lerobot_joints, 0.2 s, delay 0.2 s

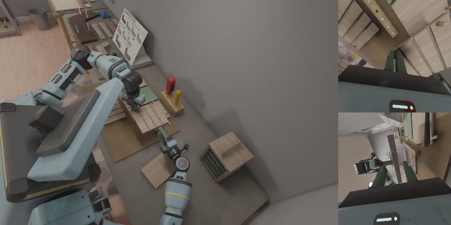R joints 94 43 -65 95 153 -43 8, 550 -50 151, 1 100 0, 0 0 -100, 45. L joints 147 34 -97 103 111 -91 107, 489 136 171, -2 -1 -100, 62 -79 0, 6. Torso joints 297. Base. Camera 266 -427 944, 39 46 -79, 84 -53 11
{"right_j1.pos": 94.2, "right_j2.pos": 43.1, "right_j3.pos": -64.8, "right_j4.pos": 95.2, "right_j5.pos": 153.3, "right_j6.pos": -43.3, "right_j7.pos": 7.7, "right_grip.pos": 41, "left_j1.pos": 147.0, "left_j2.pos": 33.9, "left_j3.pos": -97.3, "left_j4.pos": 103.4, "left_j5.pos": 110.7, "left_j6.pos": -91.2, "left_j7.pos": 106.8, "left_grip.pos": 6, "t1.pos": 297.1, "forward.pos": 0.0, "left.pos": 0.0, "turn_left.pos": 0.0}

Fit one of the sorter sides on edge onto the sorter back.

{"right_j1.pos": 90.4, "right_j2.pos": 35.9, "right_j3.pos": -60.6, "right_j4.pos": 95.9, "right_j5.pos": 142.2, "right_j6.pos": -39.9, "right_j7.pos": 16.8, "right_grip.pos": 41, "left_j1.pos": 147.1, "left_j2.pos": 34.1, "left_j3.pos": -97.1, "left_j4.pos": 103.6, "left_j5.pos": 110.7, "left_j6.pos": -91.0, "left_j7.pos": 106.9, "left_grip.pos": 0, "t1.pos": 297.0, "forward.pos": 0.0, "left.pos": 0.0, "turn_left.pos": 0.0}
